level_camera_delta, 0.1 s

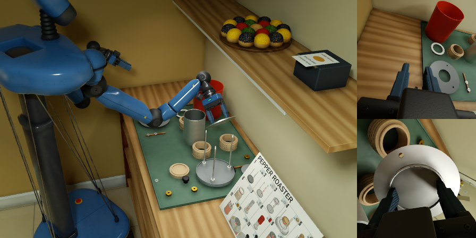R 214 979 1486, 36 69 -62, 76 -61 -23, 73. L -280 901 1916, 84 55 6, 15 -13 -98, 28. Base. Camera 1156, 1 55 84, 100 -1 0

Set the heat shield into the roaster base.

R468474462485505495503 L499500500 B500500500
